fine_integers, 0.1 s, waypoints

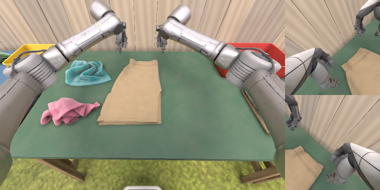R 862 -109 135, 4 6 -100, 98 17 5, 43, tips 14 21 134, 25 80 135, 6 80 135, -11 81 132. L 840 116 147, -2 -4 -100, -98 22 1, 43, tips 14 -21 134, 25 -80 135, 6 -81 135, -12 -81 132. Base. Head 0 49. Camera 136 0 544, 66 0 -75, 0 -100 0
86183,-10894,13540,-20122,-23973,-1081,4272,1373,2103,13400,2479,8002,13537,639,7988,13516,-1136,8070,13161,83952,11562,14714,19393,-24140,331,4323,1375,-2106,13383,2487,-8019,13523,641,-8079,13526,-1152,-8129,13176,0,0,0,1,8487

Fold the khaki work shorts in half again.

86615,-9986,11713,-20301,-24093,-1104,4268,1389,2100,13398,2477,8005,13535,659,7928,13519,-1138,8061,13158,85427,9501,12394,19758,-24447,-84,4309,1281,-2140,13374,2488,-8008,13521,638,-8083,13522,-1155,-8111,13172,48,-36,-4,17,8495
